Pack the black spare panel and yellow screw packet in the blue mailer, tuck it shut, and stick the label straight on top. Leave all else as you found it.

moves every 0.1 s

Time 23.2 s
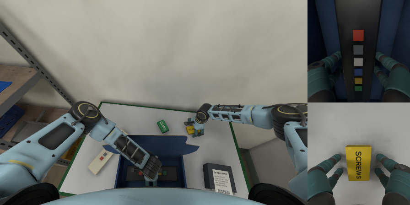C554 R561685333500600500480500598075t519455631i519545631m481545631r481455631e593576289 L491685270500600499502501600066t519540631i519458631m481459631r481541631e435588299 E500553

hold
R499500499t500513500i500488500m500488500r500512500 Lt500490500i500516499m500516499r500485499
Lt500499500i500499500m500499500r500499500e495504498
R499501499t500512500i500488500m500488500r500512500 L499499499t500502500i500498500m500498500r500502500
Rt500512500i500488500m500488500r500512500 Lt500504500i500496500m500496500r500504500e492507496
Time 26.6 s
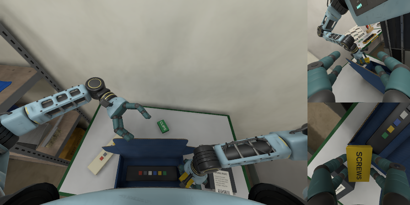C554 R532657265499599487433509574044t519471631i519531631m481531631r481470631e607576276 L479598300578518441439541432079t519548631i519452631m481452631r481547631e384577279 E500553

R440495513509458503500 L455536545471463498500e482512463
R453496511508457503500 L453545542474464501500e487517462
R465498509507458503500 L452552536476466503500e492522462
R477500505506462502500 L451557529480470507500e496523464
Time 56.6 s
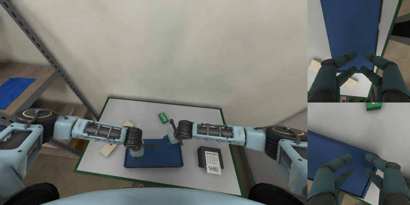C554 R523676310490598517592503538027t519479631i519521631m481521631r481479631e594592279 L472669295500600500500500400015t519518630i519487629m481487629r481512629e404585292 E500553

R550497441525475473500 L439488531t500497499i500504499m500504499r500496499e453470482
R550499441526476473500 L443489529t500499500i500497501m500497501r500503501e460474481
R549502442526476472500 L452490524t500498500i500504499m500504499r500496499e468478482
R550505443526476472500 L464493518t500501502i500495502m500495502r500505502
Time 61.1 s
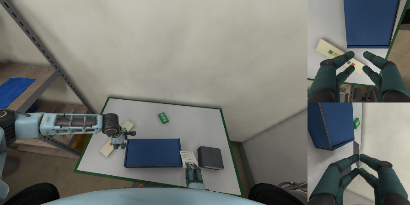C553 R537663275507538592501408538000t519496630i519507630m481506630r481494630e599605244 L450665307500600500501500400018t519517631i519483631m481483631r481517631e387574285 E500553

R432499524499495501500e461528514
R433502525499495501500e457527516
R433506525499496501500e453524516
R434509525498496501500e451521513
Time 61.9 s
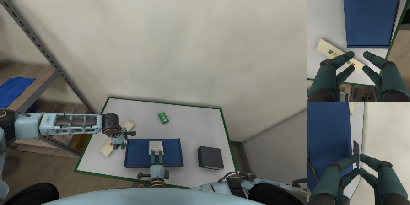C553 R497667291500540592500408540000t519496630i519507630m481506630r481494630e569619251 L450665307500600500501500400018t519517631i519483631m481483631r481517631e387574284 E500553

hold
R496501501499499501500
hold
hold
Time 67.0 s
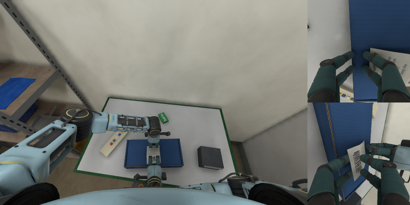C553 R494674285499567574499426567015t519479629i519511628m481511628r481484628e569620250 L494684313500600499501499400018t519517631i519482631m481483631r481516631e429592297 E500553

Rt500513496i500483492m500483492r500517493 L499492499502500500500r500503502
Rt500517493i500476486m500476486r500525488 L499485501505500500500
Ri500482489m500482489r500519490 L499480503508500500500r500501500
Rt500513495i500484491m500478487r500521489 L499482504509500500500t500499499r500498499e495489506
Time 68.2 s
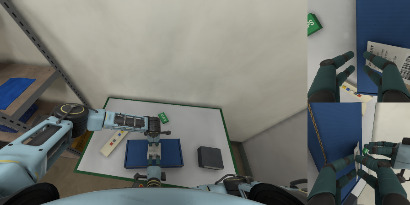C553 R495673288502551586501414551000t519488628i519500625m481503627r481491628e565620250 L494677315500600509501509400018t519517631i519482631m481483631r481517631e427588299 E500553

R501509507503500500500
R501510502499500500500
R501507500
hold
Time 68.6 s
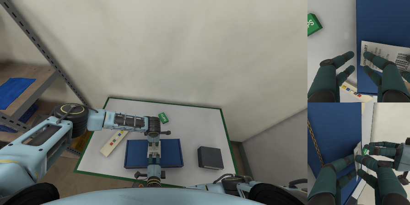C554 R495676290502550587501413550000t519488628i519500625m481503627r481491628e564621250 L494678315500600509501509400018t519517631i519482631m481483631r481517631e427588299 E500553

hold
hold
R500500498500497500500t500507497i500490494 L500506498
R500500496500495500500 L501513497
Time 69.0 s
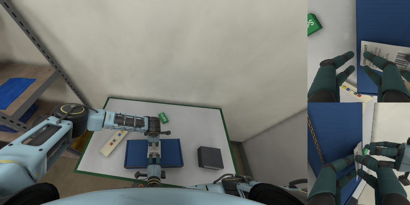C553 R495676290501550587501413550000t519488628i519500625m481503627r481491628e565620250 L494678315500600509501509400018t519517631i519482631m481483631r481517631e427588299 E500553

L501516496
L501515496
L500513497
L500511498
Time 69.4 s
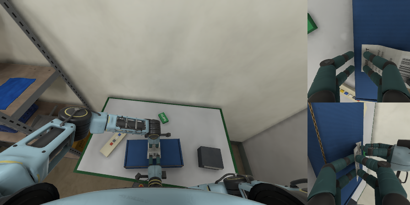C553 R495676289498550587499413550000t519488628i519500625m481503627r481491628e566620250 L494683314500600509501509400018t519517631i519482631m481483631r481517631e428591297 E500553

Rt500508497i500488493m500486492r500516492
Rt500510495i500485490m500483489r500519489 L499506500
Rt500512495i500482488m500481487r500522487 Lt500501501
Rt500513494i500481486m500480486r500523486 Lr500502501
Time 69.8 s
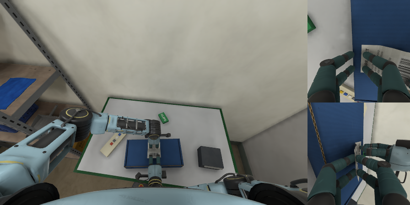C553 R495677290498550587499413550000t519489628i519500626m481502627r481491628e566620251 L495684314500600508501508400017t518516630i519482631m481483631r481516630e429591298 E500553

hold
Rr500523485
R499498497498500500500t500506498i500490494m500489494r500513494 Lt500502502r500503502
R499496494494500500500t500499500i500500501m500501500r500500501 L499505501501500501500
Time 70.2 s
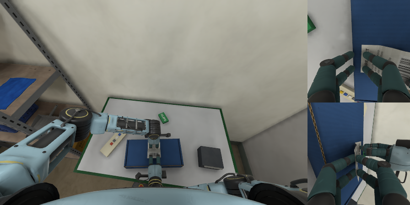C553 R495677290498550586499414550000t519489628i519500625m481502627r481491628e566620251 L494683314501600508501508400017t518516631i519482631m481483631r481516630e429591298 E500553

R499494490491500500500t500498500i500502500m500502500r500498500e506499502
R499494488489500500500t500496500i500504500m500504500r500496500
R499493485488500500500t500490500i500517502m500517502r500489500 L499506500
R499493484487500500500t500474501i500532505m500530504r500474500
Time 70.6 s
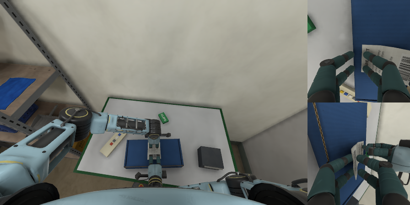C554 R495676288498559580499420559008t519481630i519505626m481508628r481483630e568620251 L495683313500600507501507400018t518517631i519482631m481483631r481517631e429591297 E500553

R499494485489500500500t500472500i500530504m500528503r500471499
Rt500475499i500522503m500520502r500474498
R500498495t500484498m500511500r500482498
Ri500506500 Lr500504502
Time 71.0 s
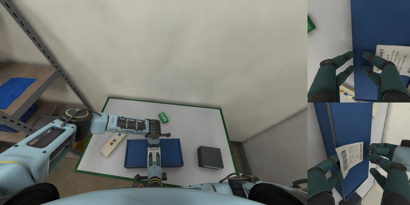C553 R495674285498567575499425567068t519450630i519535631m481535631r481453629e569619251 L494683314500600508501508400016t518515631i519482631m481483631r481516631e429591298 E500553

Rt500505501i500492499m500492499r500507501 Lt501504501
Rt500518501i500480496m500480496r500525500
Rt500527499i500468491m500468491r500538496 L500504500t501504501
R500498502504500500500t500524498i500471490m500471490r500535493 L500496501r500505502
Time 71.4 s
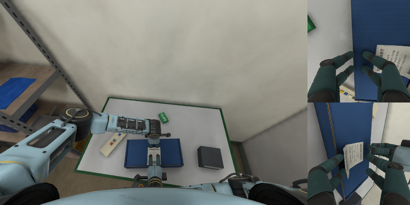C553 R495674284498567574499426567037t519465630i519519628m481519628r481471630e569619251 L494683314500600508501508400017t519516631i519482631m481483631r481516631e429591298 E500553

R500496503508500500500t500497501i500519503m500519503r500490502 L500489502t500504501
R501496504510500500500r500475504 L500487501
R501497502508500500500r500469504 Lt500499500r500500499
Rr500479500 Lr500497499
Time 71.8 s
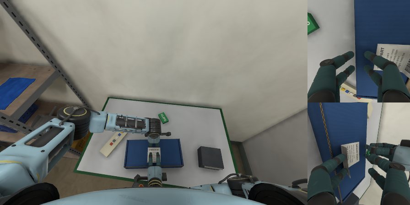C554 R495673285498560580499420560053t519463631i519533631m481533631r481462631e569620249 L494680314500600509501509400021t519519632i519482631m481483631r481520633e428590298 E500553

R500499499r500487499 Lt500498499
Lr500498499
R500500500r500493499
R500500500501500500500 L500500500
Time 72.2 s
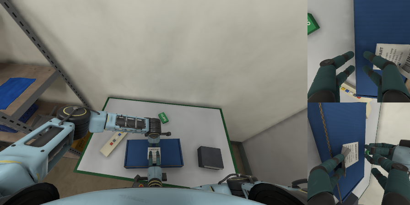C553 R495673285498559581499419559059t519462631i519537631m481538631r481454631e568620250 L494680314500600509501509400019t519517631i519482631m481483631r481517631e428590298 E500553

R500500501503500500500i500501500r500505500 L500500500
R500500500504500500500r500509501
Rr500509501
Rr500506500
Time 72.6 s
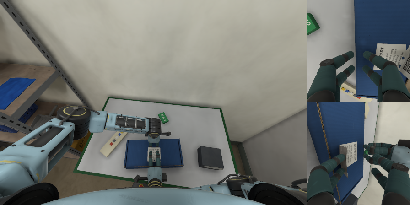C553 R495672286498556583499417556059t519463631i519538631m481538631r481459631e568620250 L494680314500600509501509400019t519517631i519482631m481483631r481517631e428590298 E500553

Rt500499500
hold
hold
R500502499499500500500i500495500m500495500r500505500
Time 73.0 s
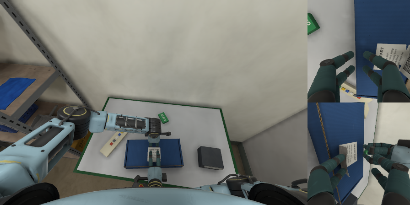C553 R495672286498556583499417556059t519463631i519538631m481538631r481462631e568620249 L494680314500600509501509400019t519517631i519482631m481483631r481517631e428590298 E500553

R500503499498500500500t500500499
R500505498497500499500t500499500i500495500m500495500r500505500
R500505498497500499500t500499500i500495500m500495500r500505500
R500505498497500499500i500495500m500495500r500505500
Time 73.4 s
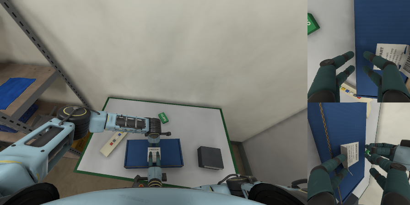C553 R495674285499558581499419558051t519465631i519533631m481533631r481467631e568620249 L494680314500600509501509400019t519517631i519482631m481483631r481517631e428590298 E500553

R500505498496500500500i500495500m500495500r500505500
R500506498496500500500i500495500m500495500r500505500
R500506499496500500500i500495500m500495500r500505500
R500505498497500500500i500495500m500495500r500505500
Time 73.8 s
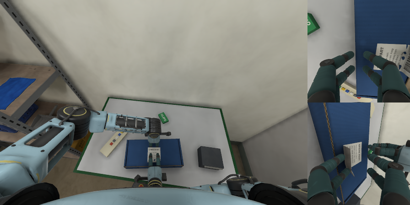C554 R495676285499562579499421562048t519463631i519527631m481527631r481472631e568620249 L494680314500600509501509400019t519517631i519482631m481483631r481517631e428590298 E500553

R500504497497500500500i500495500m500495500r500505500
R500504496497500500500i500495500m500495500r500505500
R500504497496500500500i500495500m500495500r500505500
R500504497496500500500i500495500m500495500r500505500
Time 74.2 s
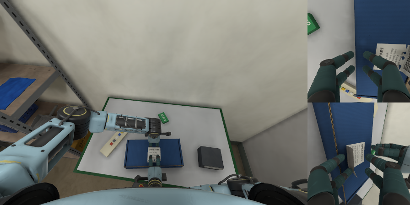C553 R495677284499565576499424565042t519463631i519521631m481521631r481478631e568620249 L494680314500600509501509400019t519517631i519482631m481483631r481517631e428590298 E500553

R500504497496500500500i500495500m500495500r500505500
R500504497497500500500i500495500m500495500r500505500
R500504496497500500500i500495500m500495500r500505500
R500504496497500500500i500495500m500495500r500505500 L500503497
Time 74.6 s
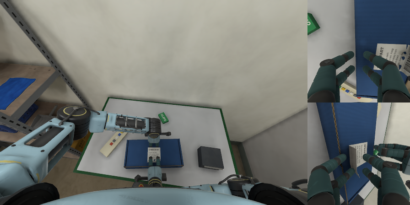C554 R495678284499568573499427568033t519467630i519516631m481515631r481484631e568620249 L494680314500600509501509400019t519517631i519482631m481483631r481517631e428590298 E500553

R500505496496500499500i500495500m500495500r500505500 L500506495
R500505496496500499500i500495500m500495500r500505500 L499508494
R500505496496500499500i500495500m500495500r500505500 L499509495
R500505496497499500500i500495500m500495500r500505500 L499508496
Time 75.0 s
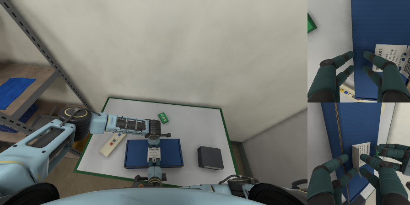C553 R495679283499571570499430571023t518471630i519510631m481510631r481489631e569620249 L494682313500600509501509400019t519517631i519482631m481483631r481517631e428591297 E500553

R500505496497499500500i500495500m500495500r500505500 L500507498
R500505497i500496500m500498500r500505500 L500505498
Rt500503501i500493497m500493497r500507497
R500504499499500499500t500511498i500481489m500480489r500519489
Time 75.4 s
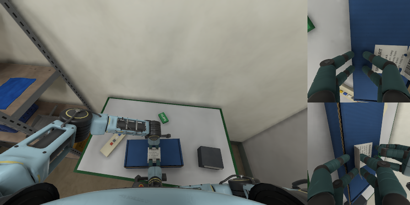C553 R495680282498573569499431573015t518475630i519506631m481507631r481493631e569620249 L494684313500600509501509400017t519516630i519482631m481483631r481515630e429592297 E500553

Rt500518495i500471480m500470480r500529480 Lr500502501
Rt500517493i500472479m500470478r500531478 Lt499502502
Rt500510496i500475481m500473480r500531478 Lr500503502
R500499501t500505498r500532478 Lt499503502r500504502
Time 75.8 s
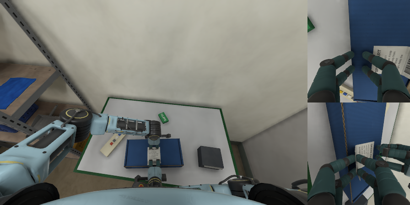C553 R495681282499573568499432573000t518488626i519500628m481503629r481492631e569620249 L495683313500600508501508400016t518515630i519482631m481483631r481515630e429592298 E500553

R500496502502499500500
R500492503503499500500i500477482 Lt500504502r500504502
R500490505504499500500
R500489506505499500500i500478483 Lr500505502
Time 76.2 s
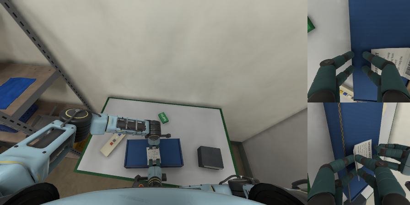C553 R495679283499572570499430572000t518487626i519498627m481503629r481493630e569620249 L495683313500600508501508400017t518516631i519482631m481483631r481516631e429592298 E500553

R500488504506499500500i500480485e500499504 Lt500505501
R499488503508500500500t500507497r500531479e499500504
R499488503509500500500
R499488502509500500500
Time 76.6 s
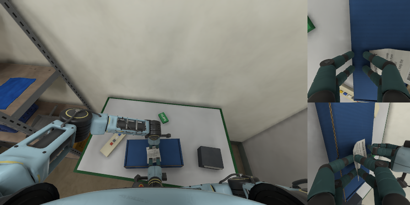C553 R495675284499566575499425566000t518486626i519497627m481503629r481493630e569620250 L494683313500600508501508400018t518516631i519482631m481483631r481516631e429592297 E500553

R500488501509500500500 Lr500505502
R500488501509500500500
R500488500508500500500
R500488500508500500500i500482486 Lt501505502
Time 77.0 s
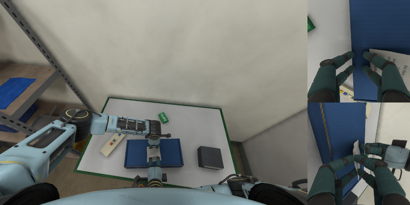C553 R495671285499558581499419558000t518486626i519497627m481503629r481493630e569620250 L494683313500600508501508400018t518517631i519482631m481483631r481516631e429592297 E500553

hold
Lr500506502
R500498499
R500499499
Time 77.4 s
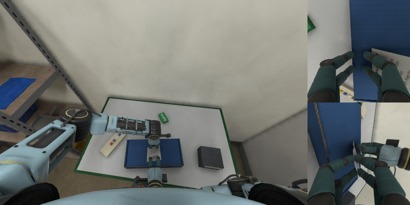C553 R495669285499554584499416554000t518486626i519497627m481503629r481493630e569620250 L495683313500600508501508400018t519517631i519482631m481483631r481517631e429592297 E500553

Lt500505501
Lr500505501
L499501499
L499493499
R500499501501502502500 L499486502
